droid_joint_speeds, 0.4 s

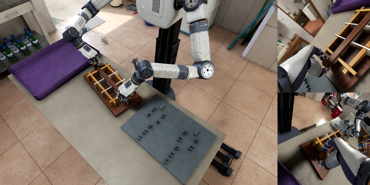R joints 38 44 -45 92 91 -84 -75, 471 -193 110, 0 1 -100, -30 95 1, 34, tips 14 22 125, 24 71 125, 7 72 125, -10 41 66, -22 39 59. L joints 25 36 -36 108 36 -69 14, 536 160 109, 0 0 -100, -89 46 0, 31, tips 15 -24 124, 24 -70 126, 6 -71 125, -10 -40 66, -21 -39 59. Torso joints 844. Base. Camera 907 588 905, -44 -40 -80, -66 75 -1

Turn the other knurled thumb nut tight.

[0.00, 0.00, 0.00, 0.00, 0.00, 0.00, 0.00, 0.64, 0.000, 0.000, 0.000, 0.000, 0.000, 0.000, 0.000, 0.000, 0.000, 0.000, 0.000, 0.000, 0.000, 0.000, 0.000, -0.12, -0.26, 0.06, 0.12, -0.78, -0.44, 0.89, 0.79, 0.000, -0.012, 0.000, 0.000, 0.016, 0.000, 0.000, 0.025, 0.000, 0.000, 0.000, 0.000, 0.000, 0.000, 0.000, 0.000, 0.000, 0.000, 0.000]
